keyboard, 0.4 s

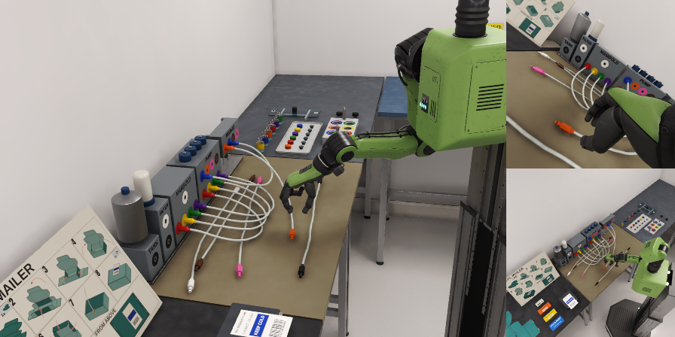R 82 789 1363, -10 99 -3, -98 -9 15, 26, tips 16 26 124, 24 67 125, 6 67 125, -10 40 66. Base. Camera 1720, -3 43 90, 100 6 0

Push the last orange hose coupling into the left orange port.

> a5 f11 s6 k1 q1 l1 x1 middle 0 -1 0
